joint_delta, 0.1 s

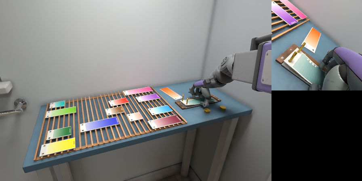R joints 30 72 121 28 -43 -45, 659 -260 7, 0 3 -100, 100 1 0, 18, tips 17 22 105, 16 76 105, 7 35 82, -8 30 75, -18 32 67. Torso joints 692. Base. Camera 142 208 396, 84 -29 -45, -33 -95 -1

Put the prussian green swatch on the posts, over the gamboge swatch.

R500500500500500500501t500499500i500501500m500500501r500500501l501500501 B500500500
